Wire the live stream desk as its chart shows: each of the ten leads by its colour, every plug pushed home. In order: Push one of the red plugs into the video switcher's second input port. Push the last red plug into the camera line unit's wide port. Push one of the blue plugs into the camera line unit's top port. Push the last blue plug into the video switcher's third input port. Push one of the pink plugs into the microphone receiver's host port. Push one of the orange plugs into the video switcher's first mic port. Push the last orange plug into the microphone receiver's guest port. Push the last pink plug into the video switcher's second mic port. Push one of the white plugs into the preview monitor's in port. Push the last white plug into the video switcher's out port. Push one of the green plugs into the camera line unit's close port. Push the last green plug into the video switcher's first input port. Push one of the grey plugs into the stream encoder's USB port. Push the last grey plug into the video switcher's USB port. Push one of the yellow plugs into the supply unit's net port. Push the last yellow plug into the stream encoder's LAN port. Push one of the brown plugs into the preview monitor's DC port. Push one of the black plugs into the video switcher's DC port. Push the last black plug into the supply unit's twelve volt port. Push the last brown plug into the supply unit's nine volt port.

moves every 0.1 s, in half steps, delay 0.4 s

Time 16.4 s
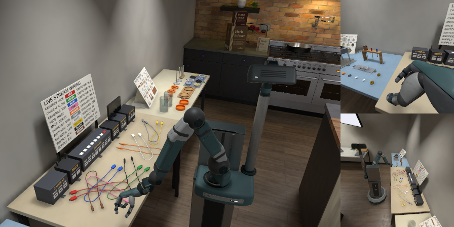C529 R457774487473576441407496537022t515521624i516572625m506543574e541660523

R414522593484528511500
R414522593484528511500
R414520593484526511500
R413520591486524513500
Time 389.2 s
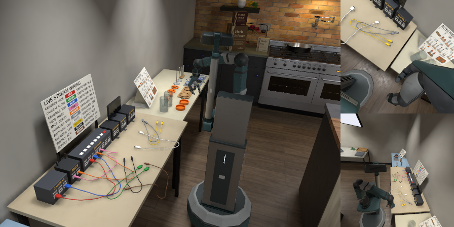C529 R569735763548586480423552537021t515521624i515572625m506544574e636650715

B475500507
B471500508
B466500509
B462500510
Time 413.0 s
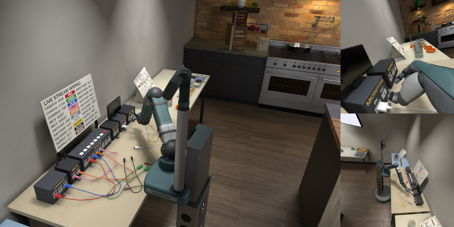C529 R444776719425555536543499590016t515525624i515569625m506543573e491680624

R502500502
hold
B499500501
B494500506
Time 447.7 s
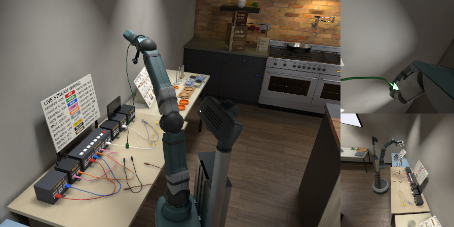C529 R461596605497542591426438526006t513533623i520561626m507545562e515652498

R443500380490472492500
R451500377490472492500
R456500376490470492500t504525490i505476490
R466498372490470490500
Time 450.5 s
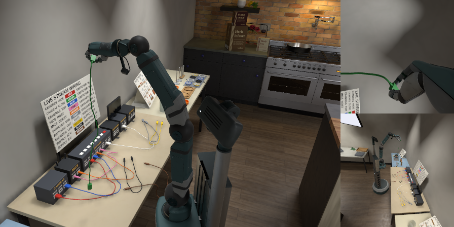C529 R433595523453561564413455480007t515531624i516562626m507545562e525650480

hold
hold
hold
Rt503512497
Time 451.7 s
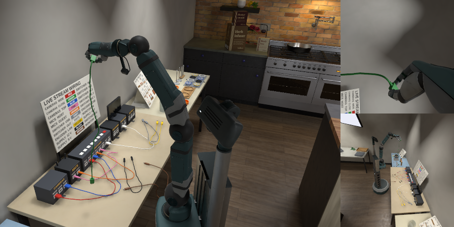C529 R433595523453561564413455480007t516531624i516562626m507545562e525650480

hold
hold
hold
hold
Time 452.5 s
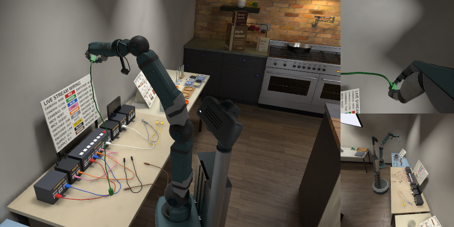C529 R433595523453561564413455480007t516531624i516562626m507545562e525650480

hold
hold
hold
hold
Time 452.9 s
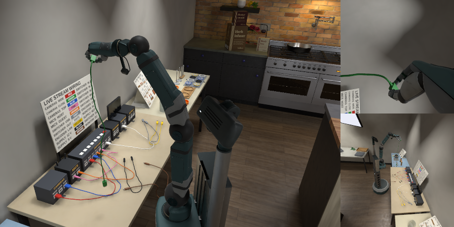C529 R433595523453561564413455480008t515531624i516562626m507545562e525650480

hold
B499500498
B496500492
B492500482
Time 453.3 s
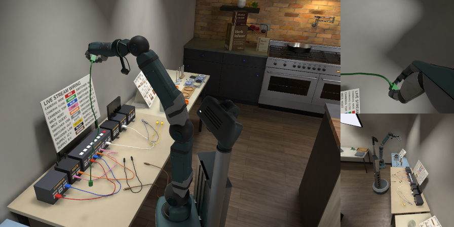C529 R433595523453561564413455480008t515531624i516562626m507545562e525650480

B488500472
B484501463
R500500502 B479501454
B476501448
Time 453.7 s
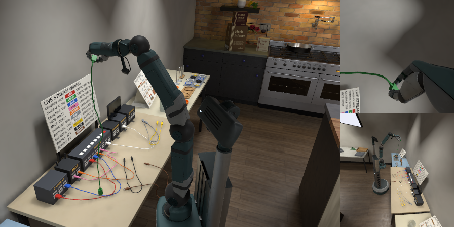C529 R434595525454561565413455481007t515531624i516562626m507545562e525650480

B473501441
B470502434
B468502428
B466502425
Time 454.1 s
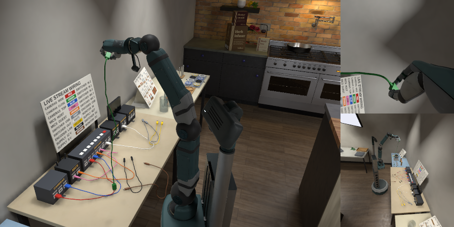C529 R448595538462561570411455492007t515531624i516562626m507545562e532650482

R502498500 B464503422
B463503420
B463503420
B464503420
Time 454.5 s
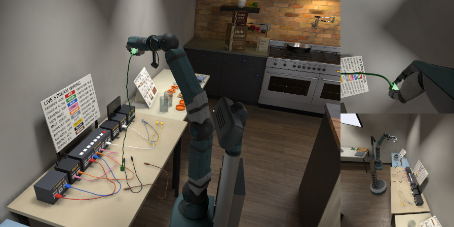C529 R474595555477561576411455510007t515531624i516562626m507545562e545650484

B464503421
B465503424
B466503427
B469502432
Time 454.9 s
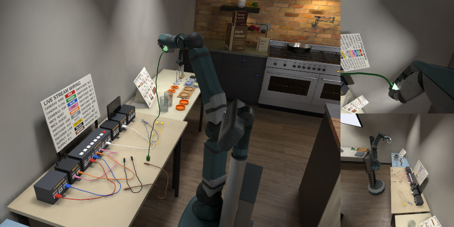C529 R510595569497561579416455531007t515531624i516562626m507545562e561650483

B471502438
R498500500 B474502444
B478502451
B482501460
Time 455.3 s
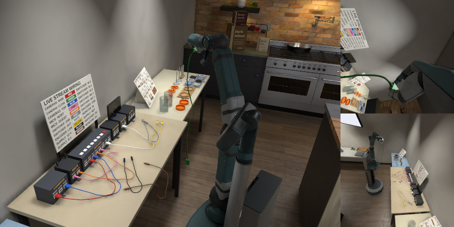C529 R546595574515561578426455549007t515531624i516562626m507545562e575650478

Rt502512497 B485501468
R498502500 B489501476
R500500500 B493501485
R496500501 B499501492
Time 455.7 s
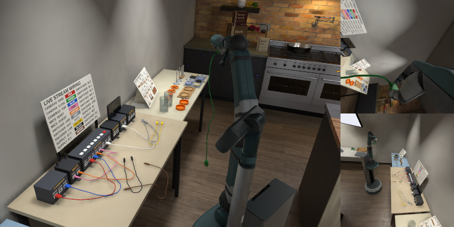C529 R572594572527561575435455561008t515531624i516562626m507545562e586650472

B509501487
B524500472
R497502507 B538499452
B548498438
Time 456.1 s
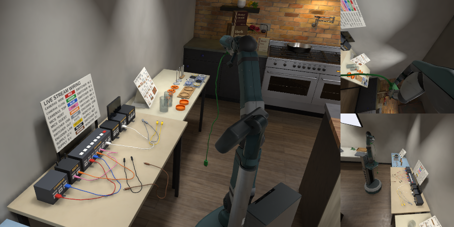C529 R581595569532561573438455564007t515531624i516562626m507545562e590650469

R501502506 B554497432
B555496431
B551497436
B542497448
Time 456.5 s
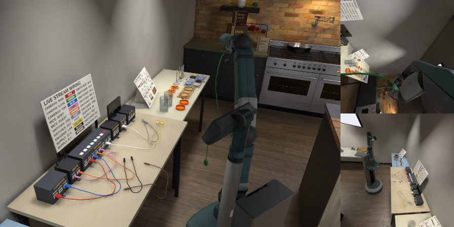C529 R583595580538561570444455570007t515531624i516562626m507545562e585650477

B530498462
R503496493 B515499481
hold
R499498494 B500499501
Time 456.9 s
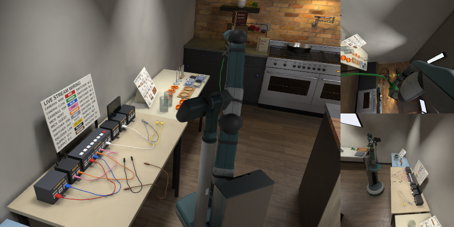C529 R594595601550561561458455579007t515531624i516562626m507545562e576650498

R500500498 B502499500
R499502504 B503499498
B504499496
B505499494
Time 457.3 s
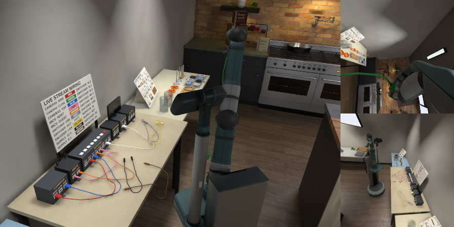C529 R598594604554561559463455581007t515531624i516562626m507545562e574650506

B506499493
B507499492
B508499491
B509499490
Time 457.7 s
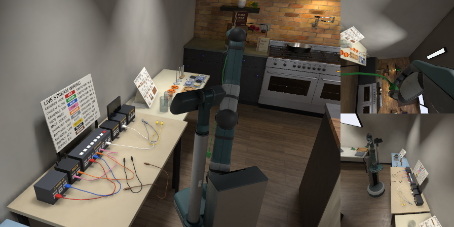C529 R599595606554561558463455581007t515531624i516562626m507545562e574650507

B509499490
B510499490
B510499489
B510499489
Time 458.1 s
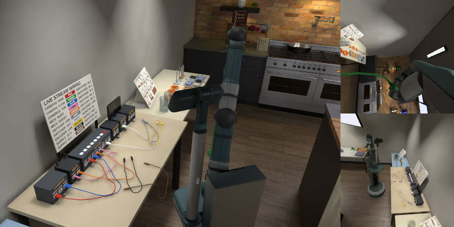C529 R601595608556561557466455582007t515531624i516562626m507545562e573650510

B510499489
B511499488
B511499488
B511499489
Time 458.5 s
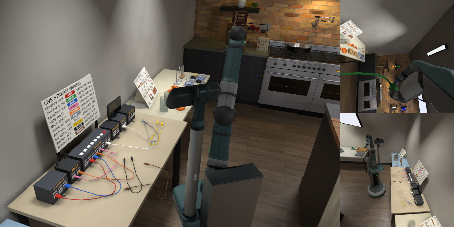C529 R603595611558561555468455583007t515531624i516562626m507545562e573650514

B511499489
B510499489
B509499489
B509499489
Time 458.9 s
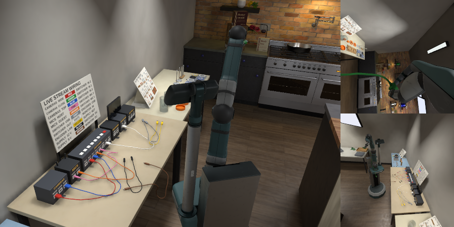C529 R606595615560561553472455584007t515531624i516562626m507545562e572650519

B509499490
B508499491
B507499492
B506499492
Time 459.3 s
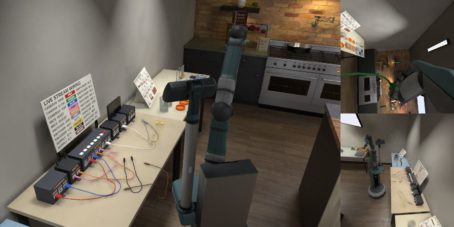C529 R609595618561561550475455585007t515531624i516562626m507545562e572650523

B506499493
B505499494
B504499496
B503499497
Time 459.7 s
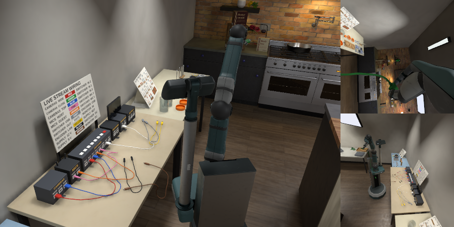C529 R612595620563561549477455586007t515531624i516562626m507545562e571650527

B501499497
hold
hold
B501499498
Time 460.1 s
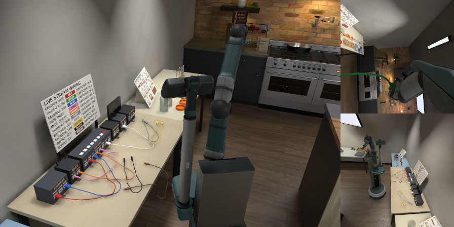C529 R613595622564561548478455586007t515531624i516562626m507545562e571650529

hold
B502499498
hold
B502499498
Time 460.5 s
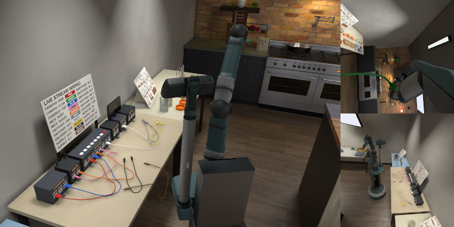C529 R613595622564561548478455586007t515531624i516562626m507545562e571650529

B502499498
B503499497
B503499497
B503499497
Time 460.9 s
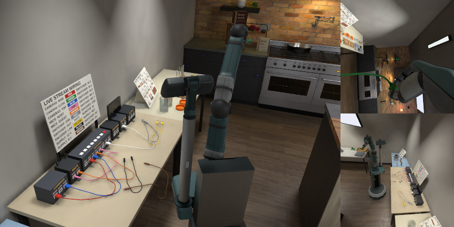C529 R614595622564561547479455587007t515531624i516562626m507545562e571650530

B503499497
B504499496
B504499496
B504499496
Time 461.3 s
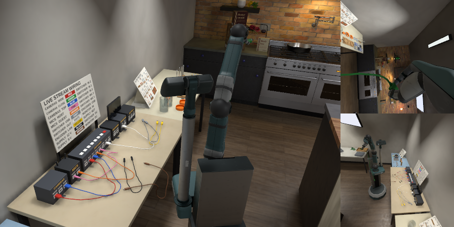C529 R615595623564561547480455587007t515531624i516562626m507545562e571650531

B504499495
B505499495
B505499495
B505499495
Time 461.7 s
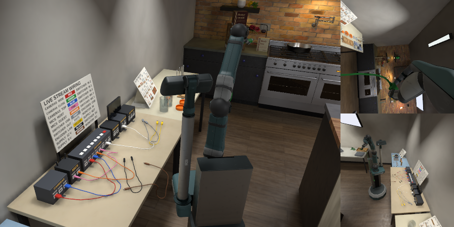C529 R616595624565561546481455587007t515531624i516562626m507545562e571650533

B505499494
B505499494
B505499494
B505499494
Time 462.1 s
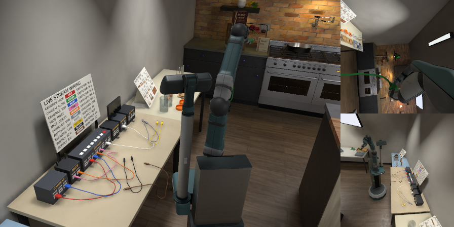C529 R617595626566561545482455587007t515531624i516562626m507545562e571650535

B505499494
B505499494
B505499494
B505499494
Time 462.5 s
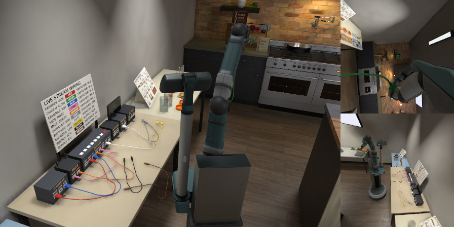C529 R619595627567561543484455588007t515531624i516562626m507545562e571650537

B505499494
B505499494
B505499494
B505499494
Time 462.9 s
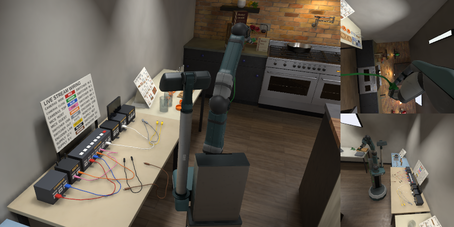C529 R621595629567561542486455588007t515531624i516562626m507545562e571650540

B504499495
B504499495
B504499494
B504499495
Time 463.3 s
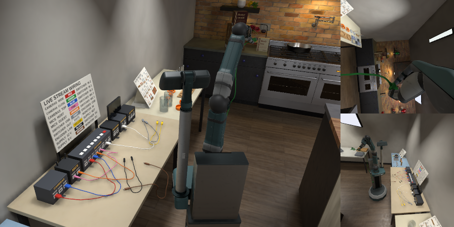C529 R623595630568561541487455588007t515531624i516562626m507545562e572650542

B504499495
B503499495
B503499496
B503499496
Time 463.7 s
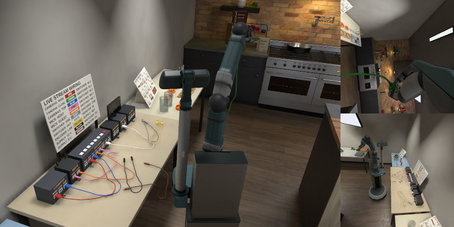C529 R624595631569561540489455588007t515531624i516562626m507545562e572650544

B503499497
B502499497
hold
B501499497
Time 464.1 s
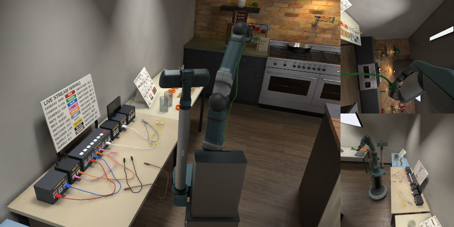C529 R625595632569561539490455589007t515531624i516562626m507545562e572650546

hold
B501499498
hold
B502499498
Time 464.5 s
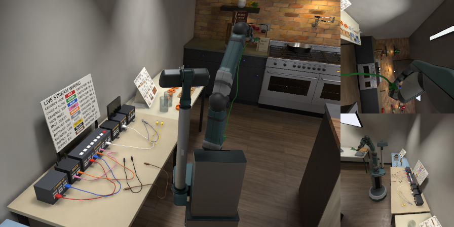C529 R626595632570561539490455589007t515531624i516562626m507545562e572650547

B509499489
B523499474
B538498462
Rt503514496i502485495 B548498455
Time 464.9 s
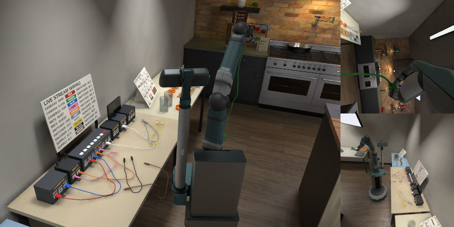C529 R627595633570561538491455589007t515531624i516562626m507545562e572650547

R503502506t502513496i501487495 B550498452
Rt502512496i501488496 B545499456
B533499468
B518500485
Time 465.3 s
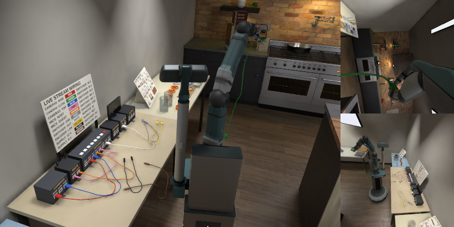C529 R638595638574561530501455589007t515531624i516562626m507545562e574650557

R497496493 B506500502
B504500510
B508501515
Rt501512497 B514501525
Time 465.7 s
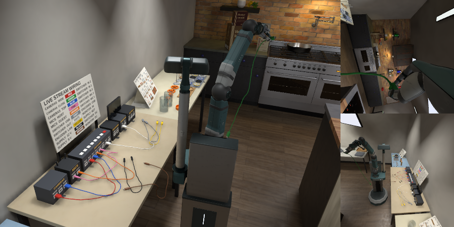C529 R653595646577561520513455588008t516531624i515561625m507545562e579650575

R501504508t501515495i502486495 B519501535
Rt501512497i502489497 B524501544
R498500500500500500500 B528502552
B532503561
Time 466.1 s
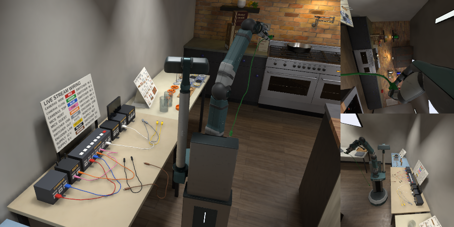C529 R651594651576561523510455589008t516531624i515561625m507545562e579650578

R499500504i502488496 B536503566
B539503570
B542504575
B544504579
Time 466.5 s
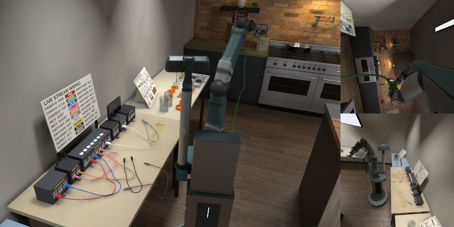C529 R641595670573561532498455589008t516531624i516562625m507545562e579650588

B546505580
B548505582
B549505582
B549505582
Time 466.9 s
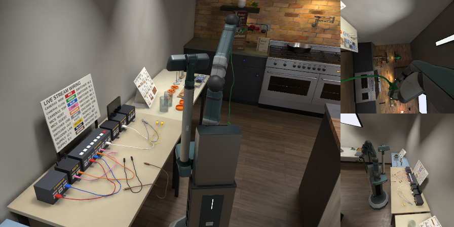C529 R619595699564561547480455587008t516531624i516561625m507545562e577650605

B549505582
B548505579
B547505578
B545505574
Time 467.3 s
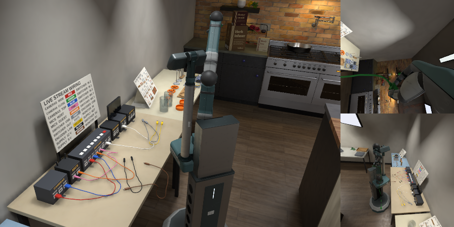C529 R587595726551561561459455579008t516531624i516561625m507545562e569650624

B543504571
B541504566
B538504562
B535503557
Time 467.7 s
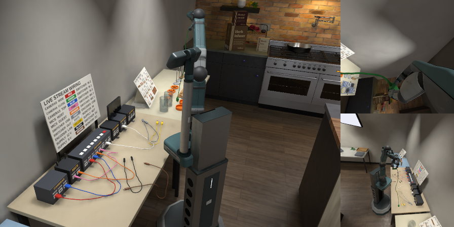C529 R548595744534561572440455566008t516531624i516561625m507545562e556650641

B531503548
R504498497500500500500 B527502542
B522502534
B518502527
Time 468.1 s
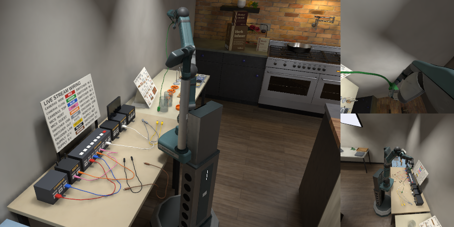C529 R513595751518561577428455553008t516531624i516561625m507545562e542650653

B513502520
B508501512
B504501506
hold
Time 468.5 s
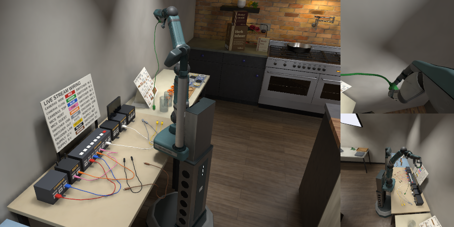C529 R491595752508561579422455543008t516531624i516561625m507545562e531650659

hold
hold
B500500500
hold
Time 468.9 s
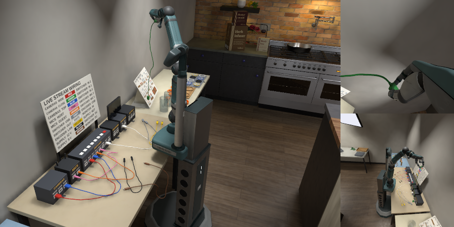C529 R485595753506561579420455540008t516531624i516561625m507545562e527650661

hold
hold
R483506483498494498500
R463512464493484497500
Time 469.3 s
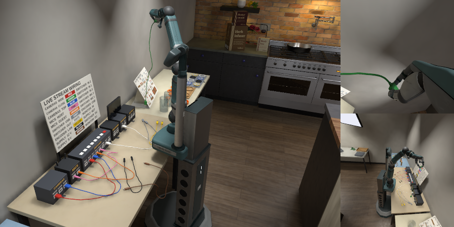C529 R485595753506561579421455541008t516531624i516561625m507545562e527650661

R440518440491476494500t500514496i501488496
R422526421488468490500t500517495i502485495
R418530408486462488500t501519493i503482493
R420530399483460487500t502522492i503480492
